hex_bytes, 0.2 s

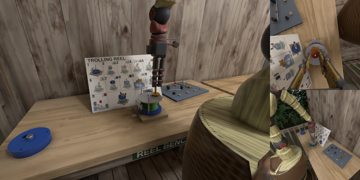R 96 191 573, -1 100 0, 17 0 -99, 30. Camera 361, -1 38 93, 100 1 0

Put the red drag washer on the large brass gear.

800803836800800800DB8
